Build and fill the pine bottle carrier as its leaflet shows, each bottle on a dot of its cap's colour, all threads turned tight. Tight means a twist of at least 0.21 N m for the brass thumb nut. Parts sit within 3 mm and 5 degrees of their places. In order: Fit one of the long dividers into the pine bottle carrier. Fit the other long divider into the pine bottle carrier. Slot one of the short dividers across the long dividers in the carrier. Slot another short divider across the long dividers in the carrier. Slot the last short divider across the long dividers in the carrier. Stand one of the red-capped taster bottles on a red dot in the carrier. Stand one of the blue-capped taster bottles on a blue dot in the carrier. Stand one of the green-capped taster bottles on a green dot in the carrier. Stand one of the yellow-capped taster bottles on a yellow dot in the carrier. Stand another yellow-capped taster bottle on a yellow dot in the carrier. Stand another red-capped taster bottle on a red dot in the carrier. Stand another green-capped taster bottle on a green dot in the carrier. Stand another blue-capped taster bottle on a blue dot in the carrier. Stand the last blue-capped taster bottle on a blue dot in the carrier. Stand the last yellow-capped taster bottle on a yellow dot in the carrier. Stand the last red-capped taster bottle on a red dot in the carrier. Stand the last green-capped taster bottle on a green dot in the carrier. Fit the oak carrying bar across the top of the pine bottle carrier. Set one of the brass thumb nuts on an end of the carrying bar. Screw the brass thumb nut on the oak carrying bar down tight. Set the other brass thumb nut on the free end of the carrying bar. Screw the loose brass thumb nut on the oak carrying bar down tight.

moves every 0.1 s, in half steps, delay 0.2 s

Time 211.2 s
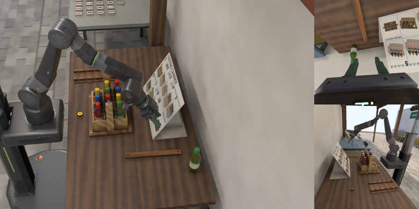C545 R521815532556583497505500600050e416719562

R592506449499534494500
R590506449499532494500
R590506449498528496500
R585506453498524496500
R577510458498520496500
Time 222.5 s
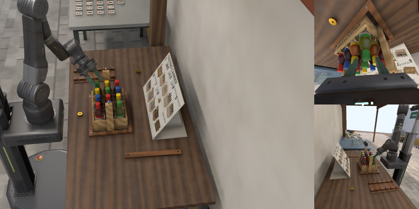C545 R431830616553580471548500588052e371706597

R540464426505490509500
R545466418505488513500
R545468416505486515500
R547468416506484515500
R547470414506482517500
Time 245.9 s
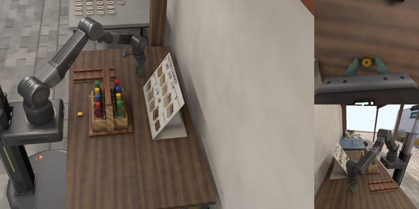C545 R483876694500600500464500593050e422765647

R498498498500500500460
R498498498500500500460
R498498498500500500473
hold
R496490496
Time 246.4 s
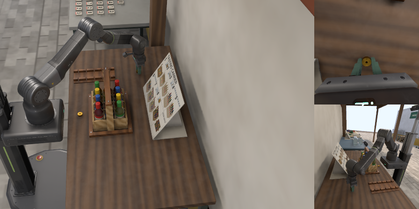C545 R484875694500600500464500593027e422765647

R495468491502498500500
R486444480502494500500
R472430459500486500500
R462422442498480500500
R457420435498476500500
R455420433500472500500
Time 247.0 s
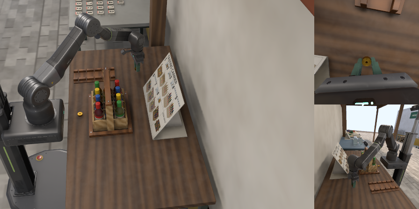C545 R479863688500600501457499590027e417749640

R455420433500468502500
R455420433498464502500
R455420435498464500500
R455420435500464500500
R455420433500462502500
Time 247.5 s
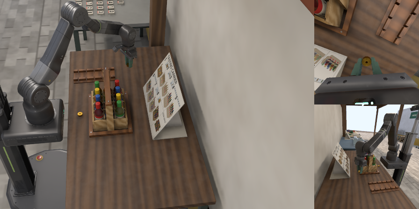C545 R467841670500600500433500574027e404727624

R455422433498462502500
R455420435498462500500
R455420433500462500500
R453424429500464502500
R453430431498466502500
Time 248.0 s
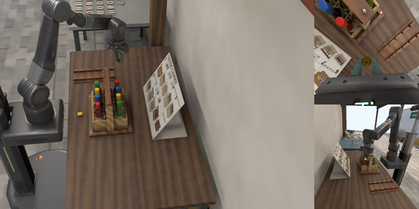C545 R455820652500600500411500545027e389711605

R457434435498470500500
R460450440500476500500
R467480450500484500500
R475504465498490500500
R488514481
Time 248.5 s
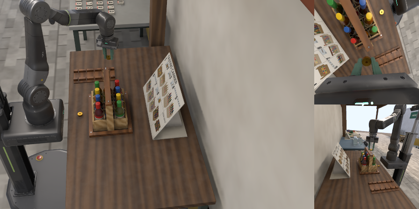C545 R444804635500600501402500519027e374704588

R495514491500498502500
hold
R500500498500500500500
hold
hold
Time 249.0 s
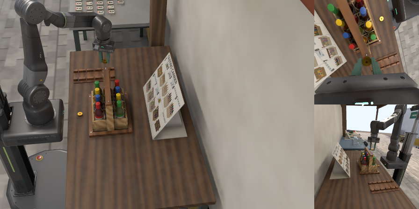C545 R441807631499600500401499516027e373704587

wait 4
R498500500
hold
R500500500
hold
hold
hold
R500512500
R500526502500500498500
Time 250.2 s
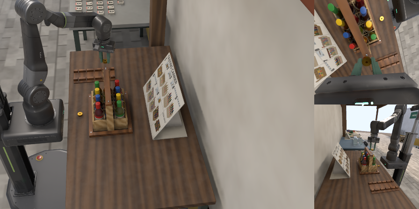C545 R441807631499600500401499516027e373704587

R500532502
R498530498
R498522498
R498514498
R500510498
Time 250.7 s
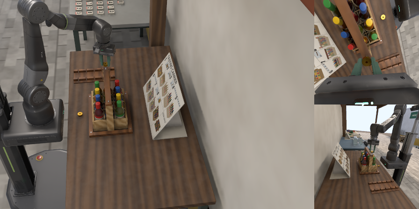C545 R441814632500600500401500516027e376705590

R500510500
R498510500
R498508498
R500504498
hold
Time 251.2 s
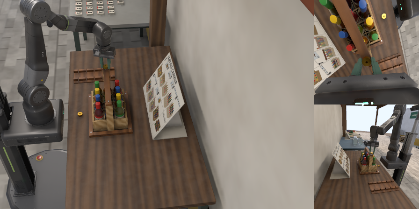C545 R441817632500600500401500516027e377705591

hold
R500500498502544500500
R500500498502588500500
R500500498500602500500
R500500498500604500500
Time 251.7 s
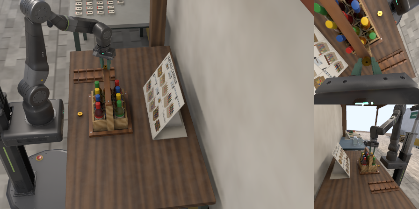C545 R441817632500600500408500538027e377705591

R500500498500604500500
R500500498502602500500
R500500498502602500500
R500500498500604500500
R500500498502604500500
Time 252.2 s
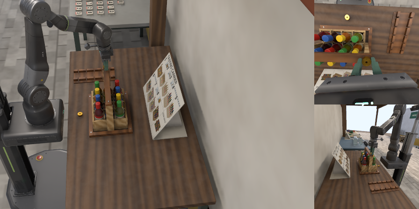C545 R441817631500600500481500598027e377705591

R500500500502604500500
R500500500502604500500
R500500500502604500500
R500500500502602500500
R500500500502602500500
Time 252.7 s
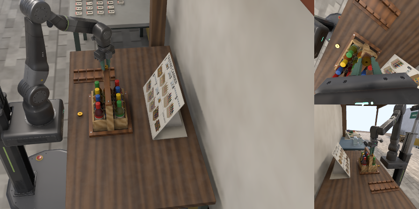C545 R441817631500600500572500569027e377705591

R500500500502604500500
R500500500502604500500
R500500500500604500500
R500500500500596500500
R500500500500560500500
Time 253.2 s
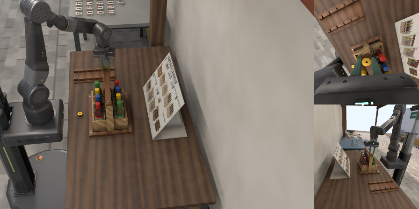C545 R441817631500600500597500477027e377705591

hold
hold
hold
R500500500500500500510
hold
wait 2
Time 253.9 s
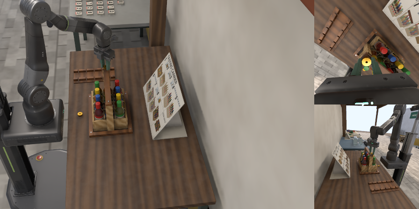C545 R441817631500600500583500444027e377705591

R500500498
hold
R500500498502474498500
R498500498500432498500
R498498498500404500500
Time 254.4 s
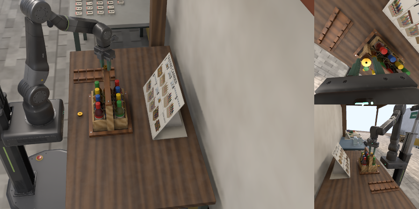C545 R441818631500600500584500446037e377705591

R498498500500394500500
R500500500500394500500
R498500498500394500500
R498500498500394500500
R500498498500394500500
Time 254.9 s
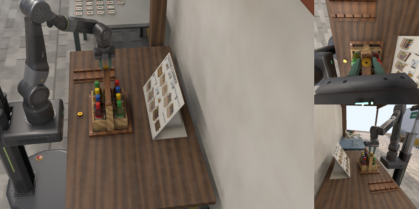C545 R441818631500600501590499545037e377705591

R500498500498394500500
R500500500500394498500
R498500498500394500500
R498498498500394500500
R500498500500394500500
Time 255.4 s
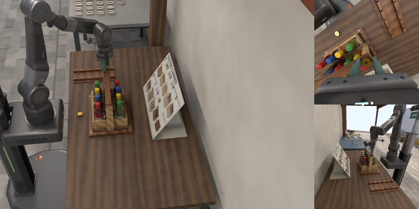C545 R441818632500600501519499598037e377705591

R500498498500394500500
R500500498500394498500
R498500498500394498500
R498500498498394500500
R500498500498394500500
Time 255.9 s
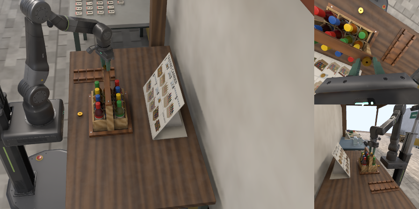C545 R441818631500600501426500568037e377705591

R500498500500394500500
R498500498500394500500
R498500498500394500500
R500498500500394500500
R500498500500394498500
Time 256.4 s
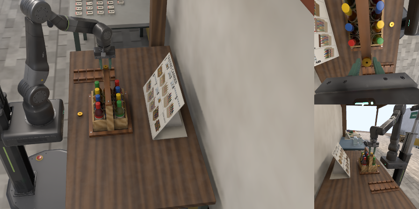C545 R441818631500600500404500473037e377705591

R500500498500394498500
R498500498500394500500
R498500498500394500500
R500498500500394500500
R500498498500394500500
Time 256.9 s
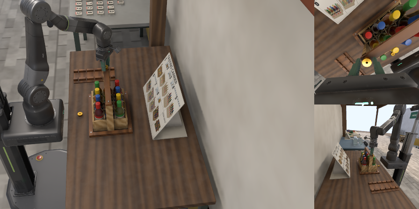C545 R441818632500600500483500401037e377705591

R498500498500418500500
R498498498500462500500
hold
hold
R500500500
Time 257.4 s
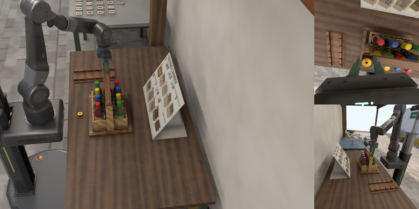C545 R441817631500600500540500408037e377705591

R500500500500500500464
hold
hold
hold
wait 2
R498500498500524498500
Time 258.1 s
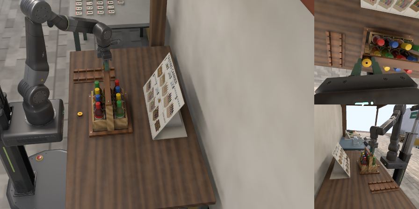C545 R442817632500600500540500408027e377705592

R498500498500568500500
R498500498502596500500
R498500500502604500500
R498500500500606500500
R498500500502608500500
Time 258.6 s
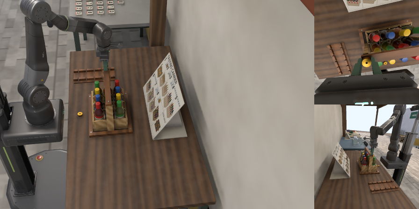C545 R442818631501600500497500400027e377705591

R498500502502606500500
R498500502502606500500
R500500502502606500500
R500500502502606500500
R500500502502606500500
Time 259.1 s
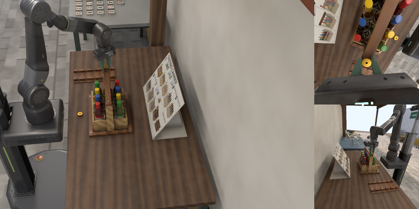C545 R441818631500600500409500460027e377705591

R500500502502608500500
R502500502502608500500
R502500502502606500500
R502500502502606500500
R504500502502606500500
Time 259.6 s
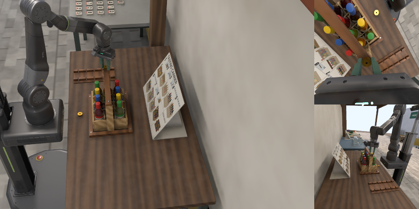C545 R441818631500600500418500557027e377705592

R504500502502606498500
R504500502502606498500
R504500500502606500500
R504500500502606498500
R504500500500606498500
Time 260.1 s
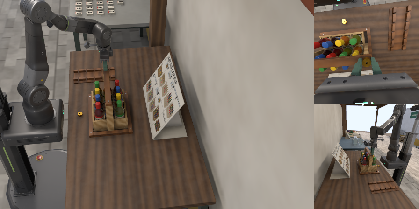C545 R441818631500600500505500600027e377705592

R504500498500606500500
R504500498502608498500
R502500498500608498500
R502500498500606500500
R502500498500606500500
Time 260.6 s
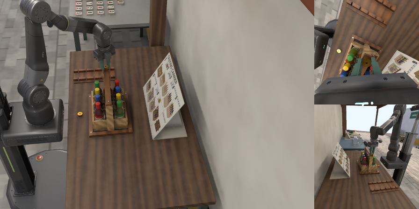C545 R441818632500600500588500547027e377705592

R502500496500606498500
R500500496500606498500
R500500496500582500500
R500500498500538500500
hold
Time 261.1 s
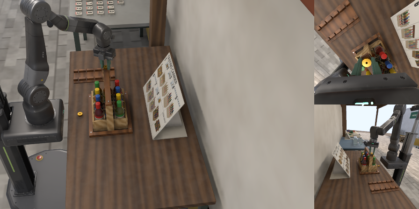C545 R441818632500600500588500452027e377705591

hold
R500500498500500500511
hold
hold
hold
R498498498500492500500
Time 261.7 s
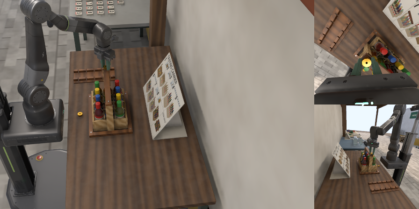C545 R441818632500600500583500444032e377705592

R498498498500454500500
R498498498500414500500
R500500498500398498500
R500500498500394498500
R498498500500392500500
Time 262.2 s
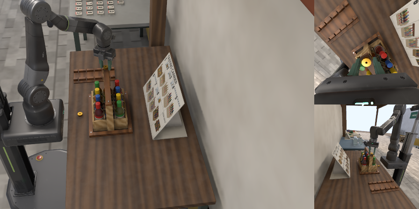C545 R441818631500600500597500475038e377705591

R498498500500392500500
R498500498500394500500
R498500498500394500500
R500498498498394500500
R500498498498394500500
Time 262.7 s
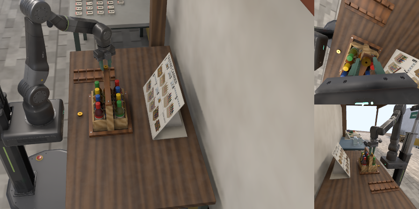C545 R441818632501600501571499570038e377705591

R498500498500392500500
R498500498500392500500
R500498498500394500500
R500498500500394500500
R498500500500394500500
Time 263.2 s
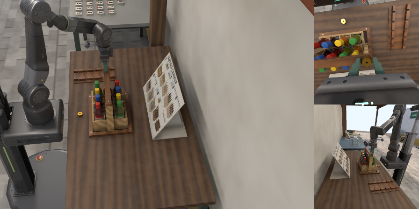C545 R441818631500600500477500597038e377705591

R498500498500392500500
R498498498500392498500
R500498498500394498500
R500498498500394500500
R500500498498394500500
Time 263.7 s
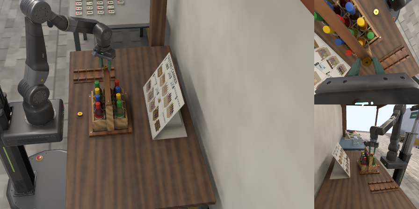C545 R441817631500600500402500521038e377705591

R498500498500394498500
R498500500500392500500
R498498498500392500500
R500498498500394500500
R500498498500394498500
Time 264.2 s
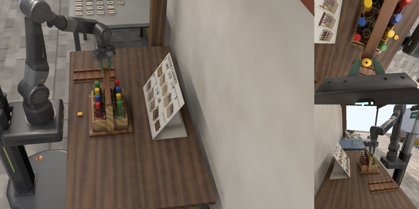C545 R441818631500600500432500427038e377705591

R498500500500392498500
R498500500500392500500
R498498498500402500500
R500498498500440500500
R500500498500480500500
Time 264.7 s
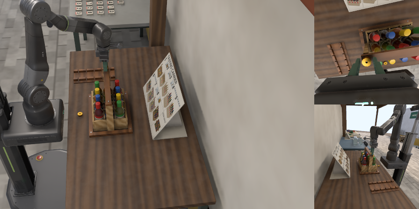C545 R441818631500600500527500404038e377705591

hold
R498498498500500500500
R498498498
R498500500500500500463
R500500500
